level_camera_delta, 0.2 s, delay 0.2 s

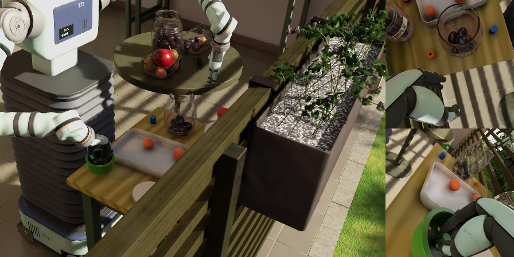R -225 865 1027, 0 100 0, 75 0 67, 9, tips 13 28 104, 17 49 105, 4 50 105. L 122 719 1412, -6 68 73, -2 -73 68, 50, tips 13 -38 102, 19 -101 98, 3 -99 104. Base. Camera 939, 4 58 82, 100 -8 0

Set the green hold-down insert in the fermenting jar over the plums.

R550442556500498500491t501510497i500494498m500496499 L500500500500500500501t501499500i500500500m500500500 B500500500
